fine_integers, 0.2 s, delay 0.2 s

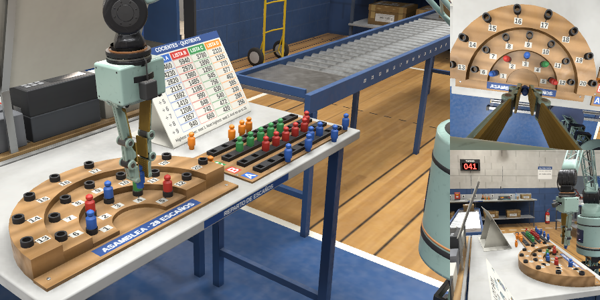R 557 637 973, -1 -2 -100, 0 -100 2, 20. Base. Camera -308 1374 1487, 59 -71 -39, -76 -64 0
55660,63745,97302,31206,-7,-125,2037,0,0,0

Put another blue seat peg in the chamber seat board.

57253,74014,97513,31404,13,-20,1087,-2,3,1
